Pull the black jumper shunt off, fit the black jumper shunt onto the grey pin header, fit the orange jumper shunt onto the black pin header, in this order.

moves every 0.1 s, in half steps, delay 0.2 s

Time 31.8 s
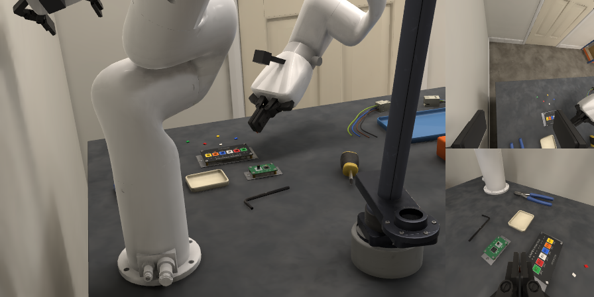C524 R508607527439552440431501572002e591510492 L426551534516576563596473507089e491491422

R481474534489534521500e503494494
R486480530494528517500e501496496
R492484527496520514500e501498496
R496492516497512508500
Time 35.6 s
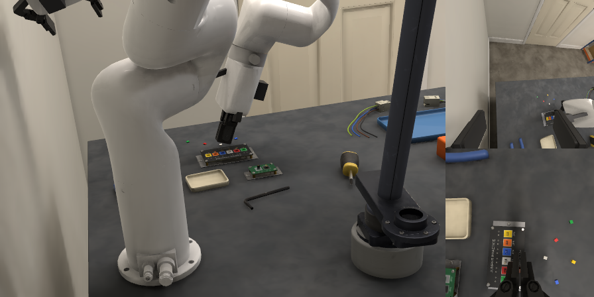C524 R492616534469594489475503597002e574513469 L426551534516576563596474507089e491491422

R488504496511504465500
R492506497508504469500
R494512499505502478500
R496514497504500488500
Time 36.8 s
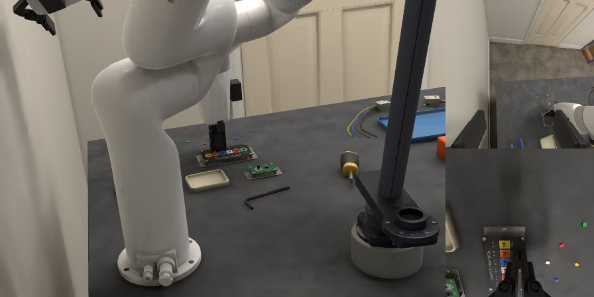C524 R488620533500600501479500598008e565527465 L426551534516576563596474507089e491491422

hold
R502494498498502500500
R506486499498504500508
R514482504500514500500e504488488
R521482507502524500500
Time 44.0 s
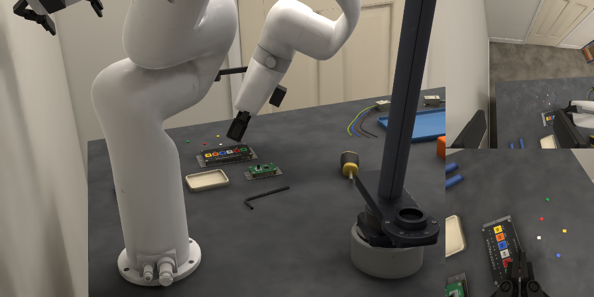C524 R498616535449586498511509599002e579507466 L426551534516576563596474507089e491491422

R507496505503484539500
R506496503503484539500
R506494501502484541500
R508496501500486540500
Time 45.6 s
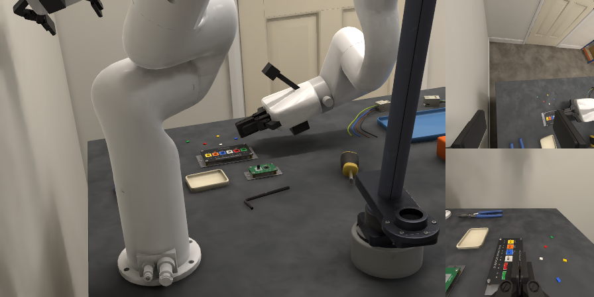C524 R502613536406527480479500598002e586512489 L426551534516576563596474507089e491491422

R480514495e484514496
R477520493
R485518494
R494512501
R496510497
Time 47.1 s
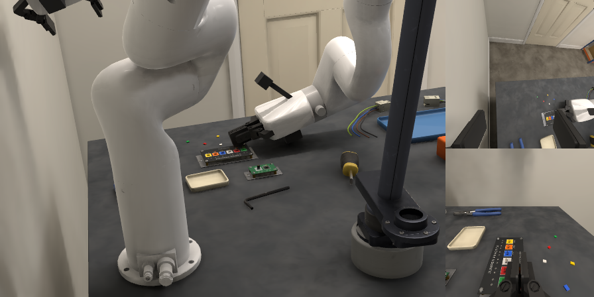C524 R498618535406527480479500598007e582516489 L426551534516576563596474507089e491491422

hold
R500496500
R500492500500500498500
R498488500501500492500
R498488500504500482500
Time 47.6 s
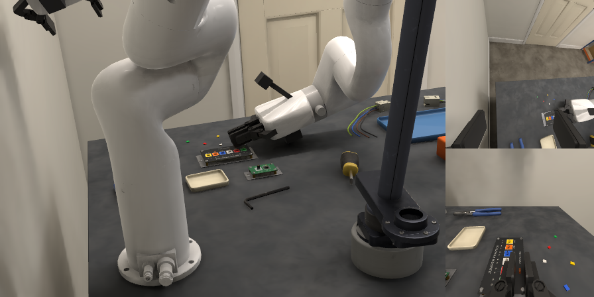C524 R498617535406527480479500598012e582516489 L426551534516576563596474507089e491491422

R496490499506500473500
R496492499507500465500
R494496497507500465500
R496496499506500469500
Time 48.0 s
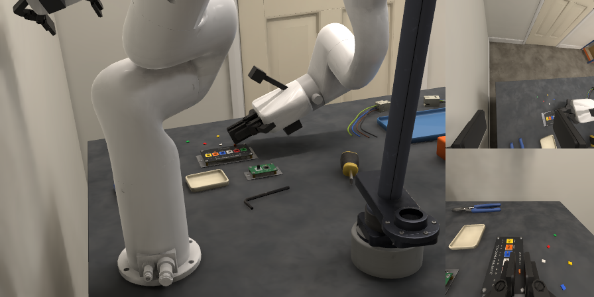C524 R498615535410540481479500598012e583512485 L426551534516576563596474507089e491491422

R500498502505500476500
hold
hold
hold
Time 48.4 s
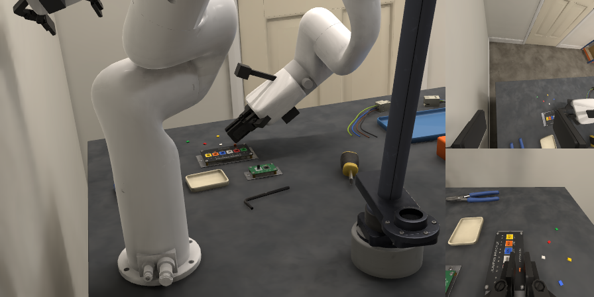C524 R497615535420557483479500598012e583508479 L426551534516576563596474507089e491491422

hold
R500506500
R500512500
R500516500
R498514500
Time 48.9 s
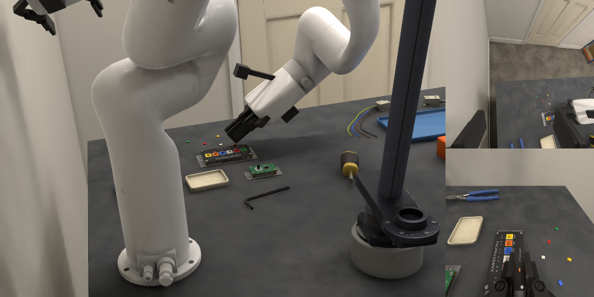C524 R497615535420557483479500598012e583508479 L426551534516576563596474507089e491491422

R500510500500498500500
hold
hold
hold
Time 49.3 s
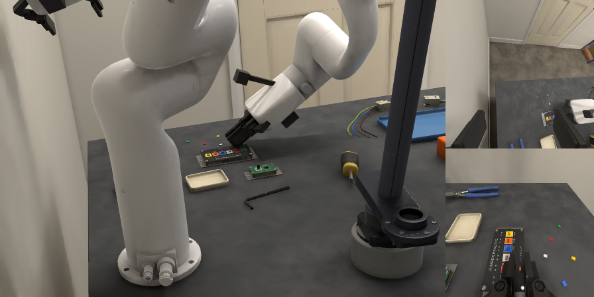C524 R497618535420557482478500598012e582510480 L426551534516576563596474507089e491491422

R498500500500500500488
hold
hold
hold
hold
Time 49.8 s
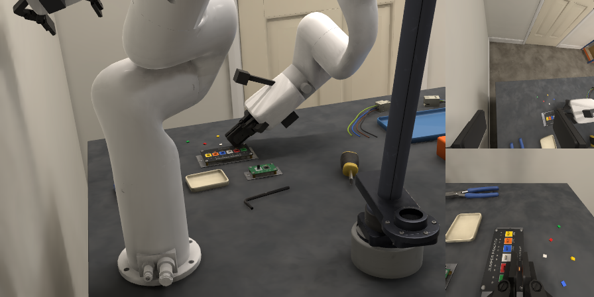C524 R497618535420557482478500598003e582510480 L426551534516576563596474507089e491491422

hold
hold
hold
R502490498
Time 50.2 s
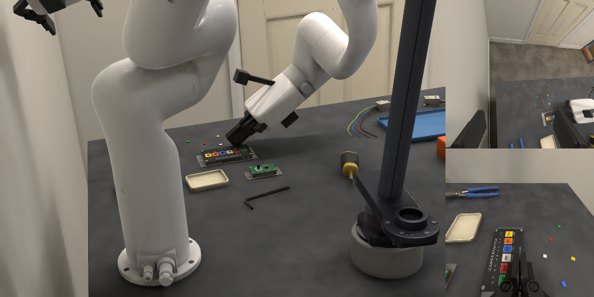C524 R497618535420557482478500598002e582510480 L426551534516576563596474507089e491491422

R505480497
R516474486
R530482470
R546488456
R556494445
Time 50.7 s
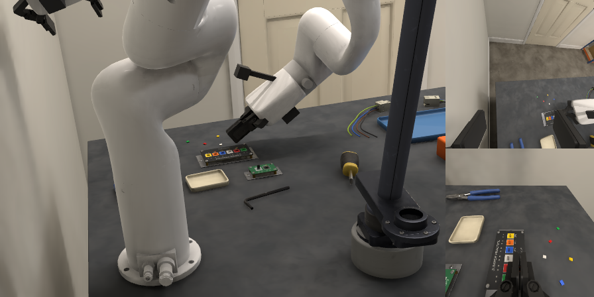C524 R498615534420557482478500598002e584507479 L426551534516576563596474507089e491491422

R563498440500500500500e536462471
R563498436
R563496438
R563498440
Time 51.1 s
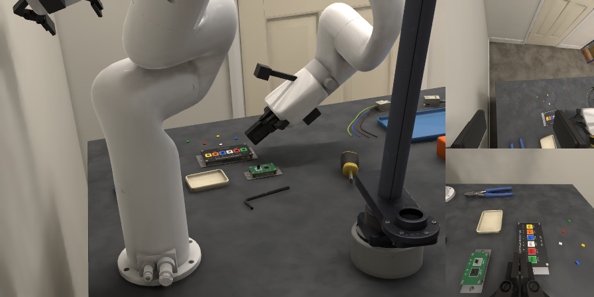C524 R509613524420557483479500598002e591500474 L426551534517576563596473507089e491491422

R553500449
R540500459
R523498477
R510500489
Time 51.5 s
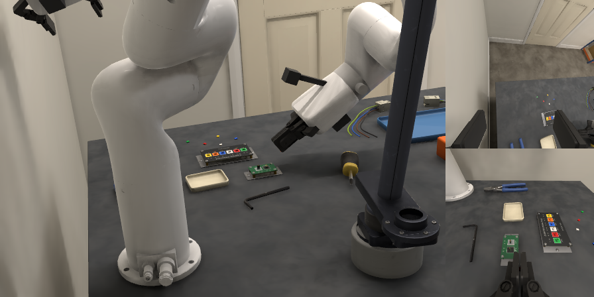C524 R521613512420557483479500598002e599493469 L426551534517576563596473507089e491491422

hold
hold
hold
R500500502500502500500
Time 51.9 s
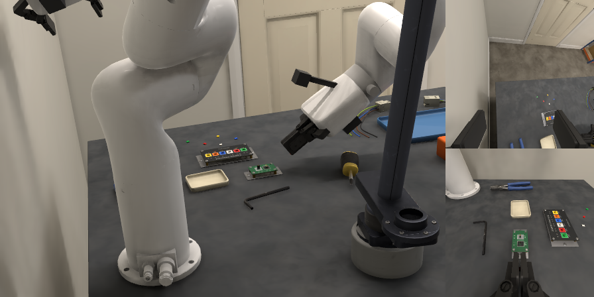C524 R524613509420557482479500598002e602492468 L426551534516576563596474507089e491491422

R500500500
R494500497
R482500496
R471502494
R461504491
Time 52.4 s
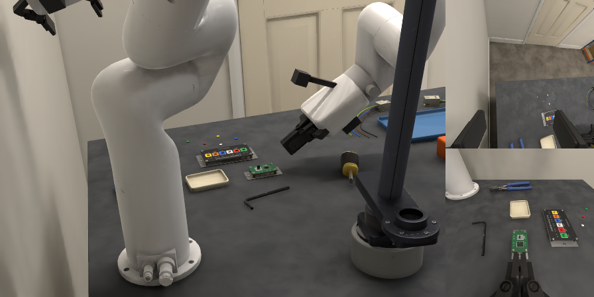C524 R523613509420557483480500598002e602492468 L426551534516576563596474507089e491491422

R457504490
R459502492
R467506493
R476508495
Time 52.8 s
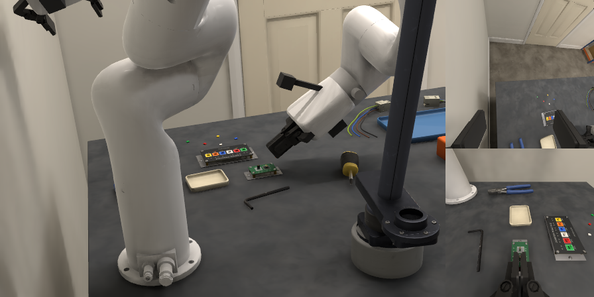C524 R516613508420557483479500598002e599494468 L426551534516576563596474507089e491491422

R486508498
R496508499
R498506500
R500502500
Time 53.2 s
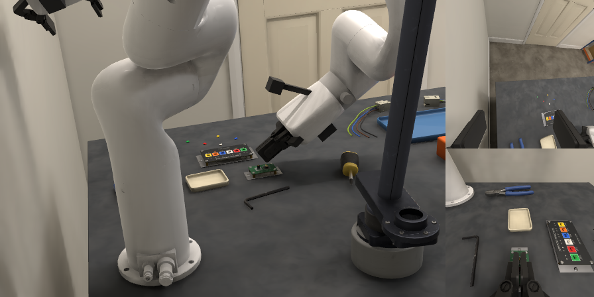C524 R512615507420558483479500598002e595495468 L426551534516576563596474507089e491491422

hold
hold
R500504500
R500506500
R500508500
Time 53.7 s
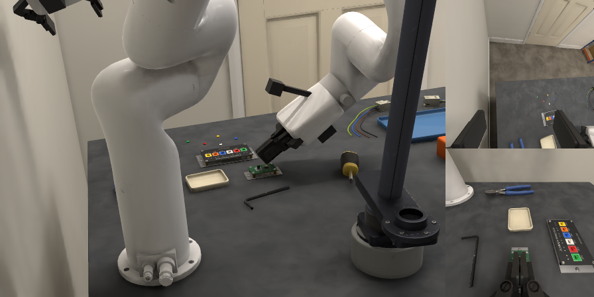C524 R512615507420557483479500598002e595496468 L426551534516576563596474507089e491491422

R500508500
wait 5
R502504500
R502502500
hold
hold
hold
hold
R500504500
R500506500
hold
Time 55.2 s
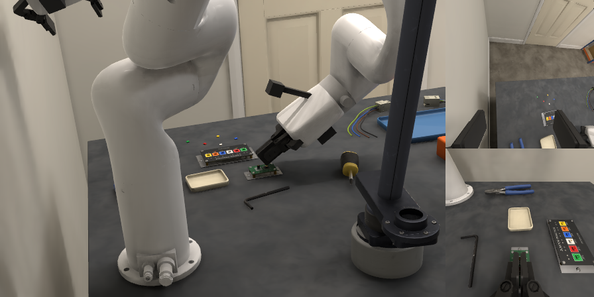C524 R512616507420557483479500598002e594496468 L426551534516576563596474507089e491491422

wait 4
R502504500
R502502500
hold
hold
hold
R500502500
R500504500
R498504500
hold
R498504500
hold
hold
hold
R500506500
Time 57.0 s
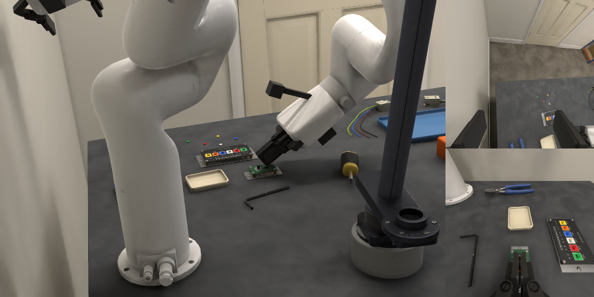C524 R512617507420557483479500598002e594496469 L426551534516576563596474507089e491491422

R500508500
R500512500
R500512500
hold
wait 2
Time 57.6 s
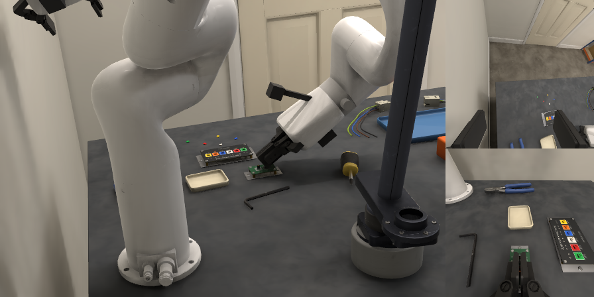C524 R512617507420557483479500598002e593497469 L426551534516576563596474507089e491491422

hold
hold
R500504500
R500500500
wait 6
R500502500500500500510
R500502500500500500506
hold
hold
hold
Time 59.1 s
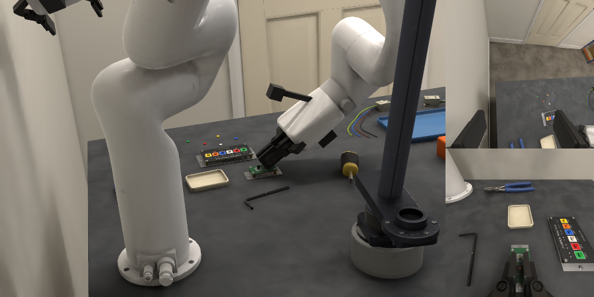C524 R512618507420557483479500598013e593497469 L426551534516576563596474507089e491491422

R498492500
R500482500500500500528
R508470501
R520462505
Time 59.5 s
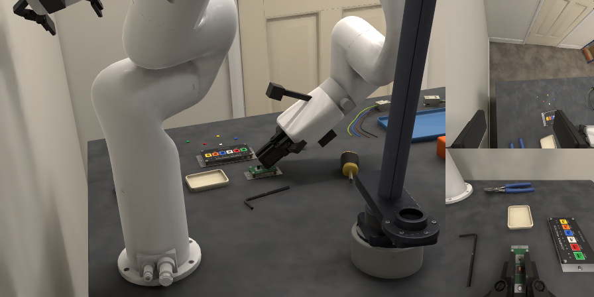C524 R512617507420557483479500598012e593497469 L426551534516576563596474507089e491491422

R533452509
R539448509
R539452509
R533464507
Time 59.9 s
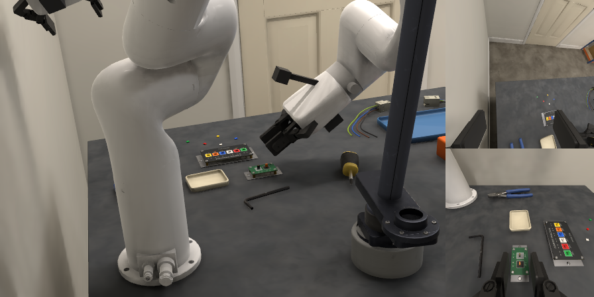C524 R516609508420557483480500598035e600493467 L426551534516576563596473507089e491491422

R520480503
R506492499
hold
hold
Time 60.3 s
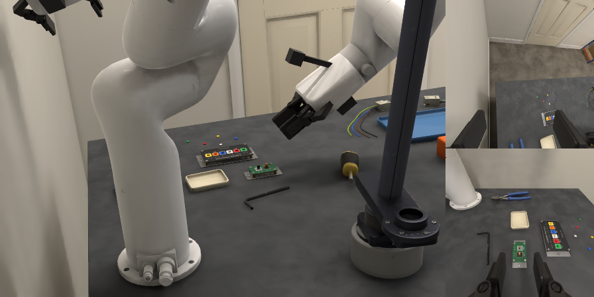C524 R522603509420557483480500598040e610489465 L426551534516576563596473507089e491491422

hold
hold
hold
hold
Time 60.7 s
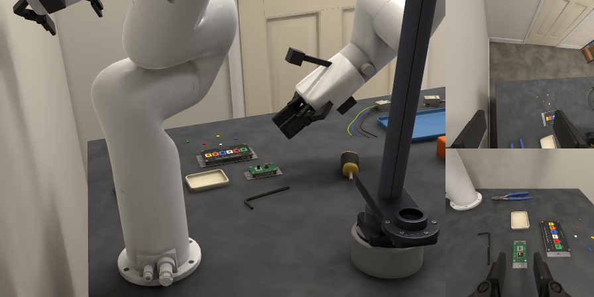C524 R522602509420557483479500598040e610488465 L426551534516576563596474507089e491491422

hold
hold
hold
hold
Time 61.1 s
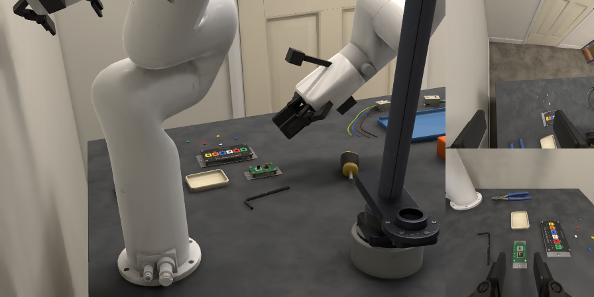C524 R521602509420557483479500598040e610489465 L426551534516576563596474507089e491491422

done
